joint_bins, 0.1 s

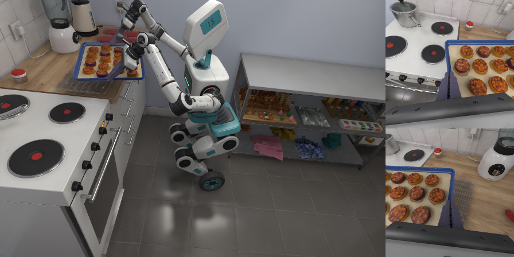R joints 115 34 -61 82 78 -104 49, 569 -193 1060, 64 11 -76, 0 -99 -14, 3. L joints 119 38 -67 83 85 -98 51, 569 194 1059, 65 -15 -75, 0 -98 20, 3. Torso joints 99. Base. Camera 464 1229 1669, -23 -71 -67, -97 21 10

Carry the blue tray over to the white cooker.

127 129 129 129 128 128 128 0 127 128 128 129 128 129 129 0 121 128 128 128
